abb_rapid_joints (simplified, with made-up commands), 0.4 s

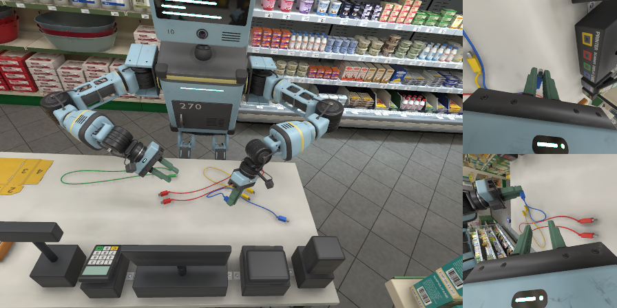R joints 97 54 -78 117 104 -45 35, 466 -88 1007, 13 78 -61, 36 -61 -71, 33. L joints 117 45 -104 112 77 -52 116, 528 130 945, 34 -35 -87, 62 -62 49, 13. Torso joints 439. Base. Camera 1047 46 1665, -73 8 -68, 3 100 9
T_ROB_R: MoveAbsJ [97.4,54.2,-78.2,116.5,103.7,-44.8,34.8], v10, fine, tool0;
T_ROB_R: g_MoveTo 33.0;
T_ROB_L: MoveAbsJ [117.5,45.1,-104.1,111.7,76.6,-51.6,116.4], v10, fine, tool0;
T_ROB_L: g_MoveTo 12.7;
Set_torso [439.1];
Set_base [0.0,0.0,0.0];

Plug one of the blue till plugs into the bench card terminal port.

T_ROB_R: MoveAbsJ [96.3,49.4,-80.7,114.5,98.6,-42.0,37.8], v100, fine, tool0;
T_ROB_L: MoveAbsJ [111.7,40.3,-101.8,116.2,62.5,-41.3,122.3], v300, fine, tool0;
T_ROB_L: g_MoveTo 0.0;
Set_base [0.0,-0.1,0.0];
